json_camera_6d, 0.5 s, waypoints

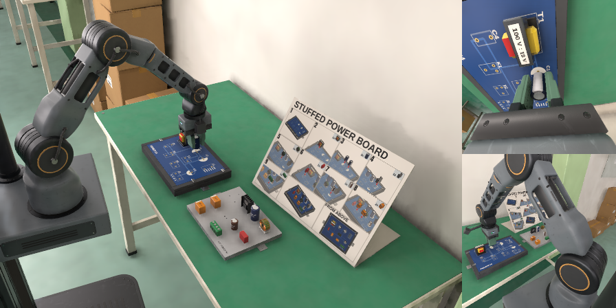R -116 -42 1499, 0 81 58, 86 -29 42, 24. Base. Camera 1703, 1 -82 -58
{"arm": {"position": [-0.116, -0.042, 1.499], "rotation": [-0.509, -0.502, 0.699, 0.861, -0.294, 0.415], "gripper": 0.024}, "base": [0.000, 0.000, 0.000]}

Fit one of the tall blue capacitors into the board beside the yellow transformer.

{"arm": {"position": [-0.117, -0.037, 1.500], "rotation": [-0.505, -0.502, 0.701, 0.863, -0.291, 0.413], "gripper": 0.000}, "base": [0.000, 0.000, -0.001]}
